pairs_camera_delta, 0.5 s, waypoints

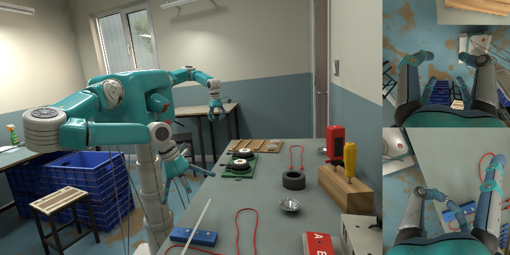R -6 201 759, 43 86 26, 19 19 -96, 6, tips 0 -9 111, 91 0 113, 0 10 111, -90 0 114. L 163 -57 1485, 12 97 23, 41 16 -90, 64, tips 0 39 123, 39 0 123, 0 -38 123, -39 0 123. Base. Camera 453, -13 -97 -23

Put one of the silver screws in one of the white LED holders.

R: position x=-1 y=-13 z=-3 rotation rx=-2.0 ry=-2.3 rz=+11.2 grip=-2 thumb thumb_x=+0 thumb_y=+1 thumb_z=+0 index index_x=+3 index_y=+0 index_z=-3 middle middle_x=+0 middle_y=-2 middle_z=+0 ring ring_x=-3 ring_y=+0 ring_z=-4 | L: position x=+0 y=+0 z=+0 rotation rx=+0.1 ry=+0.0 rz=-0.6 grip=+1 thumb thumb_x=+0 thumb_y=-1 thumb_z=+0 index index_x=+0 index_y=+0 index_z=+0 middle middle_x=+0 middle_y=+0 middle_z=+0 ring ring_x=-1 ring_y=+0 ring_z=+0 | base forward=+0 left=+0 turn_left=+0.0
